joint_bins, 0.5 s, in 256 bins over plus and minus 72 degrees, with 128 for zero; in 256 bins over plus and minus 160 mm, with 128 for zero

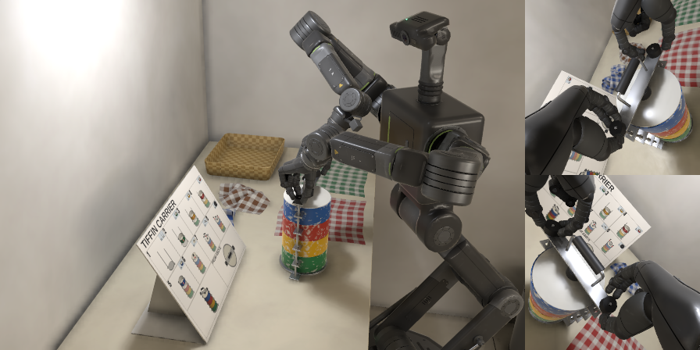R joints 136 16 -106 134 88 -80 126, 315 -29 262, 0 0 -100, 99 -17 0, 31, tips 15 23 124, 24 70 125, 6 70 125, -10 40 66, -21 39 60. L joints 121 52 -109 117 113 -48 -10, 402 107 264, 2 -1 -100, -35 94 -2, 16, tips 15 -31 124, 24 -63 125, 5 -62 125, -10 -43 56, -22 -42 51. Torso joints 296. Base. Camera 793 1328 954, -21 -87 -44, -97 23 0

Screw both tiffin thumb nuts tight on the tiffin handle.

128 128 128 128 128 128 128 63 128 129 128 128 129 128 128 122 128 128 128 128 128 128 128 128 128 128 128 128 128 128 4 128 128 128 128 128 128 128 128 128 128 128 128 128 128 128 128 128 128 128
